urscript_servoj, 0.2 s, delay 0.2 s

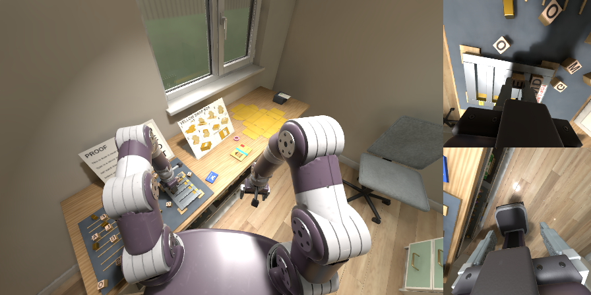R joints -15 17 25 124 0 14 15, 330 -117 179, 0 0 -100, 0 -100 0, 94. L joints 20 38 34 95 0 13 120, 393 312 68, -1 0 -100, 64 77 0, 24. Torso joints 765. Base. Camera 21 7 859, 67 5 -74, 8 -100 0
servoj([-0.2599, 0.2903, 0.4337, 2.1660, -0.0013, 0.2522, 0.2611]) # right
rq_move(0) # right
servoj([0.3545, 0.6683, 0.5935, 1.6545, -0.0034, 0.2294, 2.0943]) # left
rq_move(190) # left
set_torso([0.765])
set_base([0.000, 0.000, 0.0000])

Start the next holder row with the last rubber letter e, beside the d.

servoj([0.3583, 0.6841, 0.6003, 1.6462, -0.0037, 0.2146, 2.0908]) # left
rq_move(223) # left
set_base([0.000, 0.000, -0.0001])
